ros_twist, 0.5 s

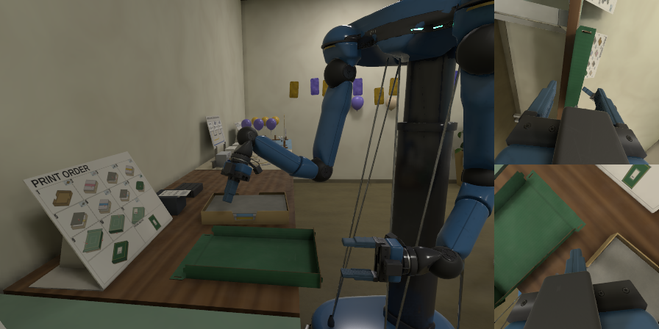R 531 -282 108, 46 12 -88, 26 -97 0, 0. L 389 91 20, 77 -64 0, 0 0 100, 75. Base. Camera 925 510 395, -50 -84 -19, -85 52 -4

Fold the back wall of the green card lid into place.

right_twist: {linear: {x: 0.000, y: 0.000, z: 0.000}, angular: {x: 0.00, y: 0.00, z: 0.00}}
right_gripper: {position: 0.000}
left_twist: {linear: {x: 0.000, y: 0.000, z: 0.000}, angular: {x: 0.00, y: 0.00, z: 0.00}}
left_gripper: {position: 0.075}
cmd_vel: {linear: {x: 0.018, y: -0.054}, angular: {z: 0.001}}
